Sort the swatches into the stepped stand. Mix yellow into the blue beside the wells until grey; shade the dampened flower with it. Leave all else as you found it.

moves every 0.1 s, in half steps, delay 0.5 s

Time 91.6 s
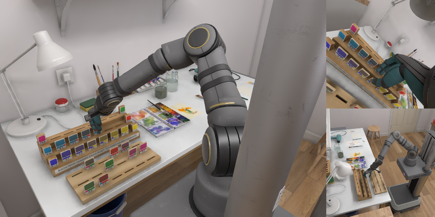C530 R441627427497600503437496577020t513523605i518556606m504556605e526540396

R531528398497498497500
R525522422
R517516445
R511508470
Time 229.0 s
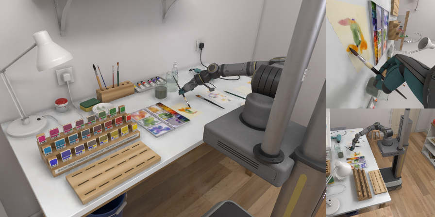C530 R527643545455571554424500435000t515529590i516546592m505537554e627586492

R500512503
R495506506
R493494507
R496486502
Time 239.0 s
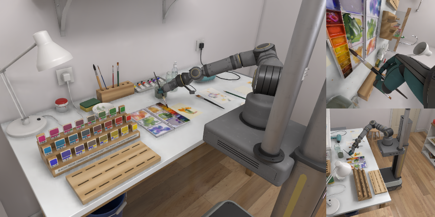C530 R498635530446557562424500435000t515529590i516546592m505537554e611574500

R515494514501500499500
R509484508
R503474503
R501470496
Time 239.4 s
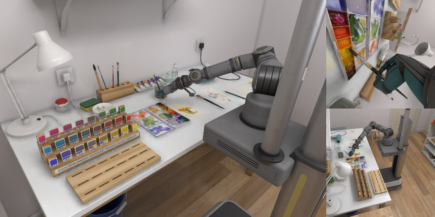C530 R498639530446557562424500435000t515529590i516546592m505537554e611577500

R499478466499500499500
R498490431496500496500
R498500401493500496500
R502506388491500495500i501497498
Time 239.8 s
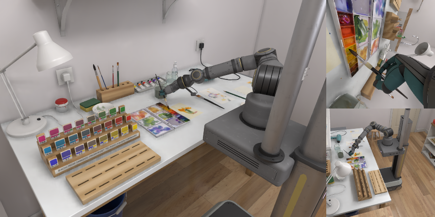C530 R500638532447557562424500435000t515529590i516546592m505537554e613579499

R510518395
R516530406
R526534413
R536530419e483476492
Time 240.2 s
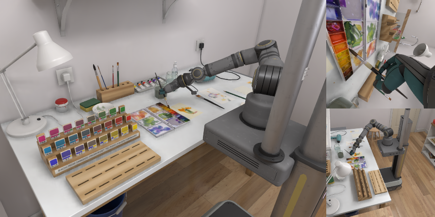C530 R500635525447559562424500435000t515529590i516546592m505537554e612571499

R538518453500500497500e505490494
R529508494e522502496
R504502528
R480502539
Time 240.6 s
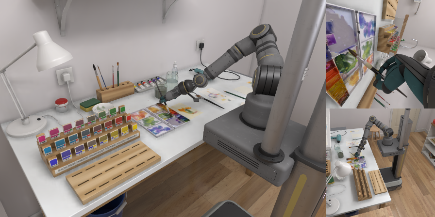C530 R502638508448561560424500435000t515529590i516546592m505537554e603555497

R463500526
R462500503
R479498475
R504498460
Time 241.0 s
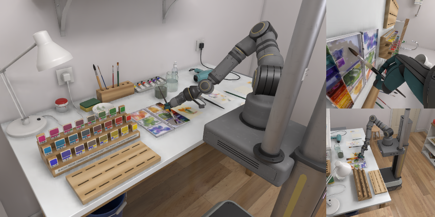C530 R507641502449562560424500435000t515529590i516546592m505537554e603552496

R528498466
R540500483
R532500513
R513500533
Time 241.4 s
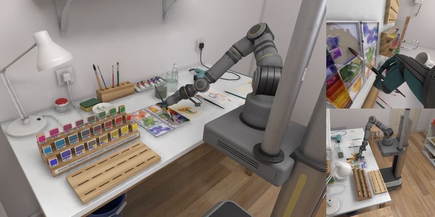C530 R502642505449562560424500435000t515529590i516546592m505537554e600554498

R485500540
R466500531
R463500504
R472498480
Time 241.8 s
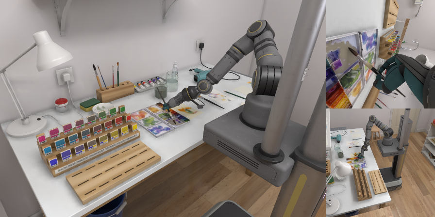C530 R506641500449562560424501435000t515529590i516546592m505537554e600551496

R500498465
R524500462e505488494
R537500480e531496496
R537500504e541506497
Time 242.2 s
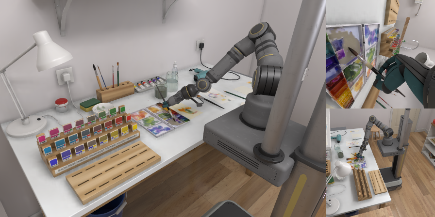C530 R504641505449562560424500435000t515529590i516546592m505537554e602554497

R515500528
R492500541t501504498
R469500534
R460500517
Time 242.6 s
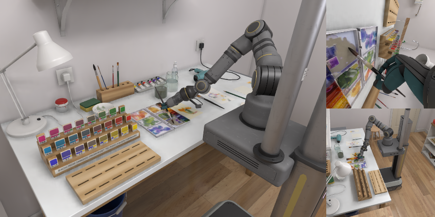C530 R504641500449562560424501435000t515529590i516546592m505537554e598551497

R466498504
hold
hold
hold
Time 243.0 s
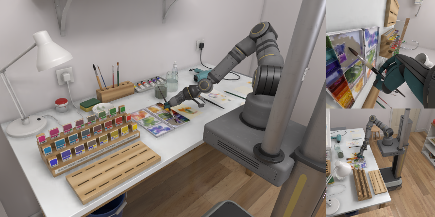C530 R506641504449562560424501435000t515529590i516546592m505537554e603553497

hold
R517478508503500503500
R536458514503500506500
R558458523505500507500
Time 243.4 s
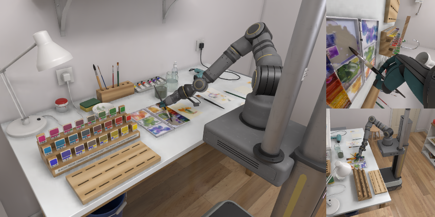C530 R501641505449562560424500435000t515529590i516546592m505537554e598554498

R568472530505500507500
R561488528506500505500
R546494521
R526498513
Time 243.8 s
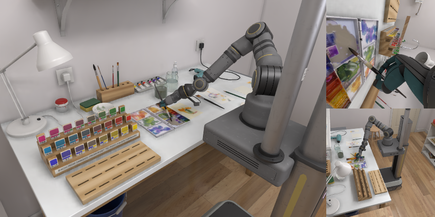C530 R502640506449561560424500435000t515529590i516546592m505537554e599553497

R513498507501500501500
hold
hold
hold
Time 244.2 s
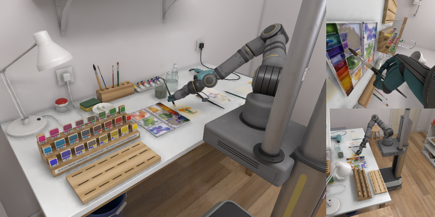C530 R512635510447558562424500435000t515529590i516546592m505537554e614554494

R496514502499500499500e496516507
R494524503e493518510
R494530503e489522512
R499526504e492518509
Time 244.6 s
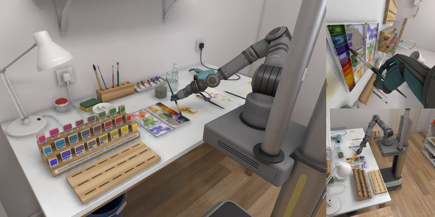C530 R515635511446557562424500435000t515529590i516546592m505537554e619556493

R506516505e509520502
R513508512
R513496512
R509484508
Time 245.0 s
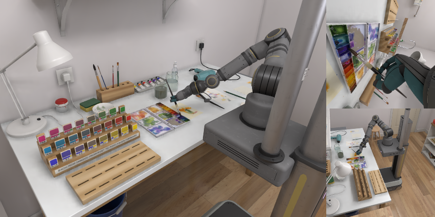C530 R514637511446557562424500435000t515529590i516546592m505537554e618558494

R503474503
R494470497
R467480483497500497500
R438494467494500495500
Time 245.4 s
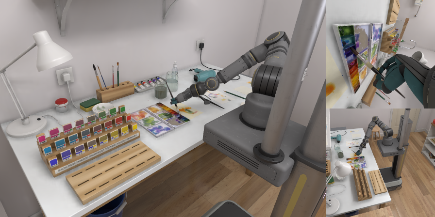C530 R515640513447557562424500435000t515529590i516546592m505537554e619561494

R420516462493500493500
R423530465
R446534459497500497500
R475528447
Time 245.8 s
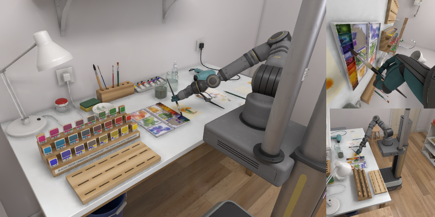C530 R515636513447557562424500435000t515529590i516546592m505537554e622561493

R509518451
R533508467
R535502500
R522500526
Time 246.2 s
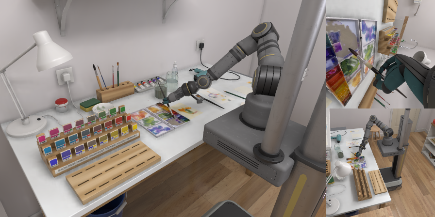C530 R504639507448561560424500435000t515529590i516546592m505537554e605553496

R495500538
R473500538e496522510
R463500517e476510508
R467500492e465498503
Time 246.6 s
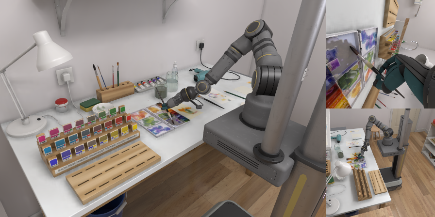C530 R505642500448562560424500435000t515529590i516546592m505537554e597551497

R489500468e471484496
R514498458e488480492
R533498470e515484492
R541498494e532494494
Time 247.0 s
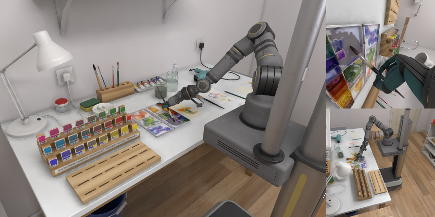C530 R504642505448562560424500435000t515529590i516546592m505537554e601553497

R524500522e535508500
R502500540e523518505
R476500538e496516507
R461500524e476512508
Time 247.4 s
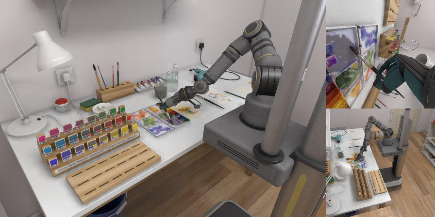C530 R502642501448562560424500435000t515529590i516546592m505537554e596552497

R467500494e465498503
R483500471e467486497
R510498460e485480492
R531498466e508482491
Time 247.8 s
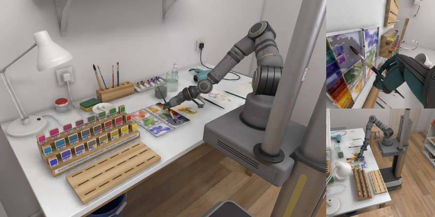C530 R506642504448562560424500435000t515529590i516546592m505537554e601552497

R538500491e529492494
R532500516e537504498
R506500535e524516503
R483500542e509520508
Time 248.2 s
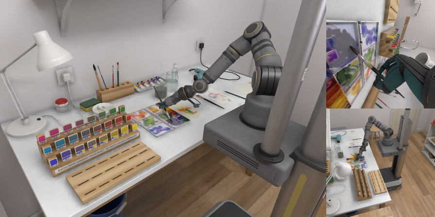C530 R501642503448562559424500435000t515529590i516546592m505537554e597553497

R477500534e496516507
Re496508504
hold
hold
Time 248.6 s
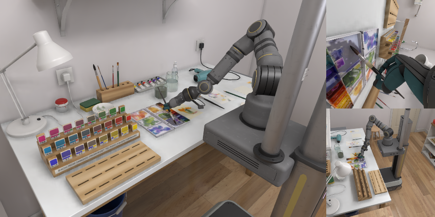C530 R506642502448562560424500435000t515529590i516546592m505537554e599551496

hold
R497476519
R490456537501500501500
R483456572503500503500
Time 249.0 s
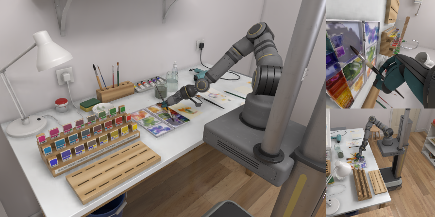C530 R503642506448562560424500435000t515529590i516546592m505537554e600554497

R476472597504500504500
R476488606506502505500
R479494597
R485498573506502503500
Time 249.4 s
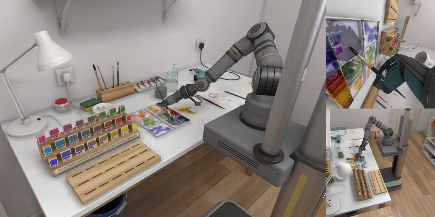C530 R503640508448562560424500435000t515529590i516546592m505537554e601554497

R492498550
R496500529
hold
hold
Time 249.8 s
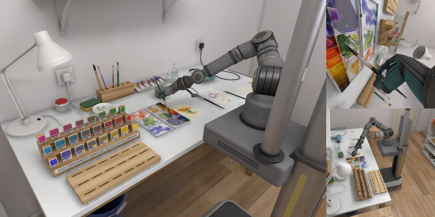C530 R499635522447559561424500435000t515529590i516546592m505537554e607562499

hold
hold
R504510501
R506520503499500501500
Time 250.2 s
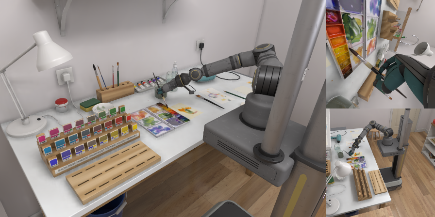C530 R498635530447558562424500435000t515529590i516546592m505537554e611575500

R507526504
R506524503
R506516505
R507506507
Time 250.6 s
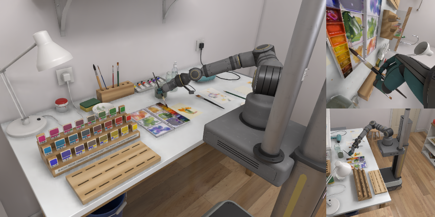C530 R497635531447557563424500435000t515529590i516546592m505537554e611576500

R506494505
R503484503
R501474501
R500470494
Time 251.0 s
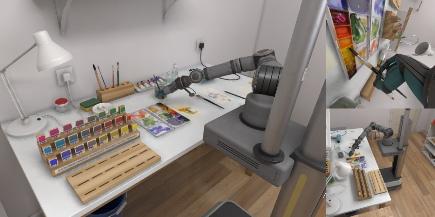C530 R498639531447557562424500435000t515529590i516546592m505537554e612580500

R501478466499498499500
R501490431497498497500
R501500401494498495500e435346492
R504506389493500493500e419350482
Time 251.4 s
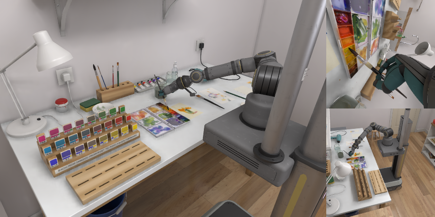C530 R499638532447557562424500435000t515529590i516546592m505537554e613582499

R511518399
R516530414
R510534439
R499528456
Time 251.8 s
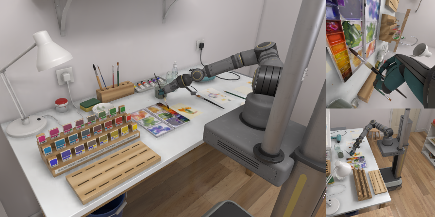C530 R499635525447558561424500434000t515529590i516546592m505537554e612573499

R504518460
R515508457
R531502463
R539500481
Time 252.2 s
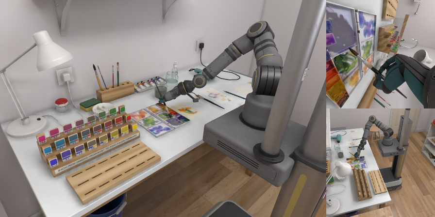C530 R501639509448561560424499435000t515529590i516546592m505537554e600553497

R530500511
R511500535
R485500540
R466500531
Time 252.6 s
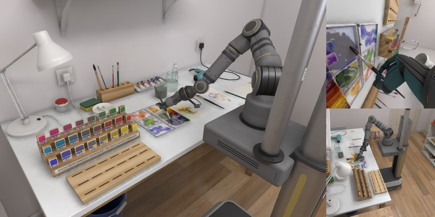C530 R502642501448561560424500435000t515529590i516546592m505537554e595550496

R465500506
R474500481
R500500465
R522498461
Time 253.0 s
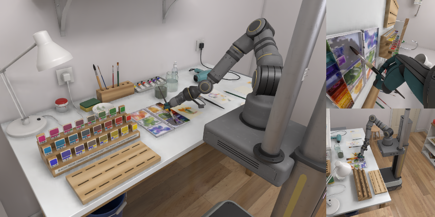C530 R506642503448561560424500435000t515529590i516546592m505537554e599550496

R537498480e522490493
R537500504e537500498
R515500530e531512504
R492500541e515518508
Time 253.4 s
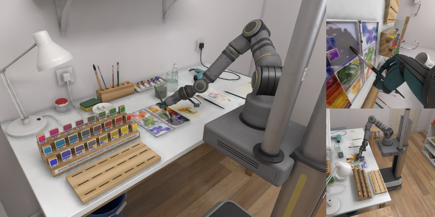C530 R501642504448562559424500435000t515529590i516546592m505537554e595551497

R470500532e490516507
R461500513e471508506
R471498484e466494499
R491498465e473484494
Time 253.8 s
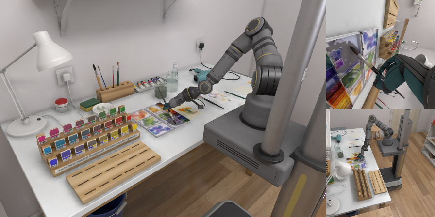C530 R506642501448561560424500435000t515529590i516546592m505537554e597549495

R520500461e497482492
R537500474e518486492
R537500501e531496496
R525496526e534504499
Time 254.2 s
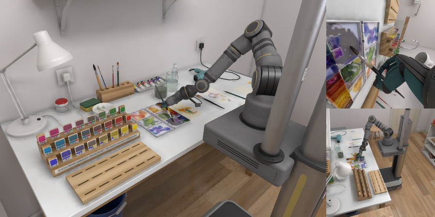C530 R502642505448562560424500435000t515529590i516546592m505537554e597551497

R507486531e525502499
R495476526e518494495
R491468524
R494466527
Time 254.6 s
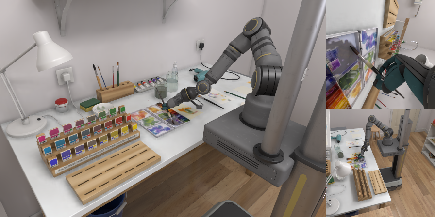C530 R505642500448561560424500435000t515529590i516546592m505537554e595549496

R497474524
hold
hold
hold
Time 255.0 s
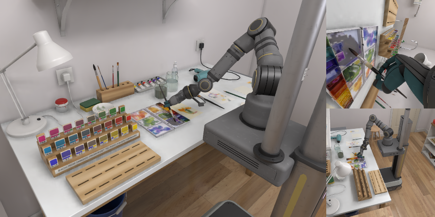C530 R506639504448562560424500435000t515529590i516546592m505537554e600549495

hold
R508502532497500497500
R518504566493500493500
R527504598490502491500e622650514
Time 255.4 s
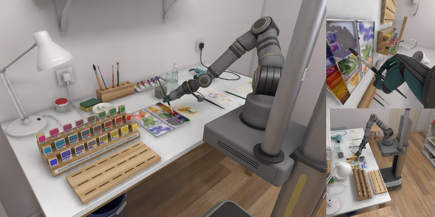C530 R506636507448562560424500435000t515529590i516546592m505537554e602548494

R533504615490504491500e618682505
R536506612490504491500e583664495
R532510595491502492500e536618493
R524516568e514576494
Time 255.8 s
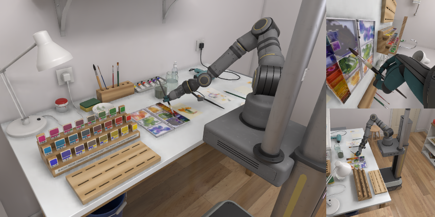C530 R506636510449562559424500435000t515529590i516546592m505537554e603549494

R515520543
R509516522
R505510510
hold
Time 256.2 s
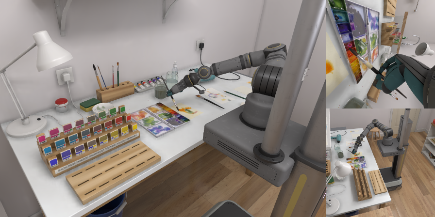C530 R511637527453569556423500436000t515529590i516546592m505537554e621573496

hold
hold
R497508503499502499500
R496516504
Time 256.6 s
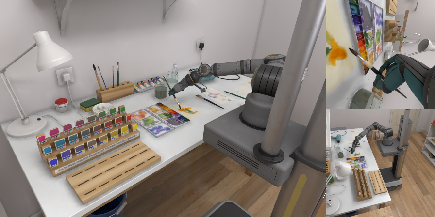C530 R514640534454570555423500436000t515529590i516546592m505537554e622584495

R495522506
R495520506
R486514515
R481506523
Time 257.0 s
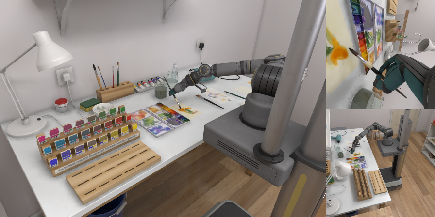C530 R514640534454570555423500436000t515529590i516546592m505537554e622584495

R481496523499500501500
R491486513
R514486491
R534492472
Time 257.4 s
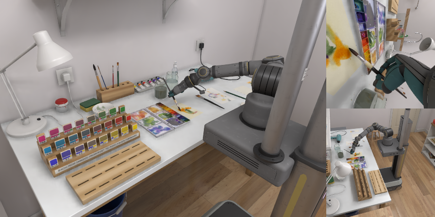C530 R513643535455571555423500436000t515529590i516546592m505537554e621586496

R533504473
R516512488
R489514515
R470508535
